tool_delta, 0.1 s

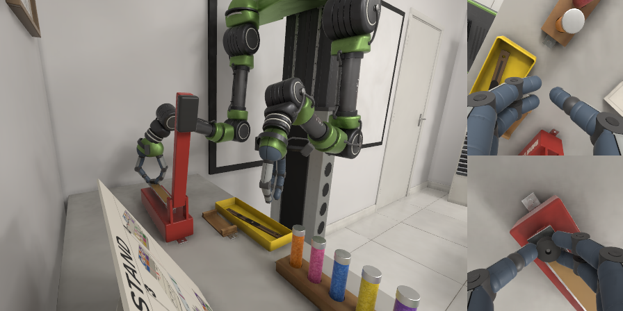R -288 280 784, 0 100 0, 100 0 8, 15, tips 0 -16 144, 12 16 146, -12 18 146. L 91 209 496, 0 100 0, -45 0 -89, 9, tips 0 13 145, 12 -12 146, -12 -13 146. Base. Camera 1176, 1 23 97, 100 -2 0

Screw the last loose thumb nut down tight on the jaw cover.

R500500499500500510485t500533480i500473486m500470485 L500500500500500500501t500500500i500500500m500500500 B500500500
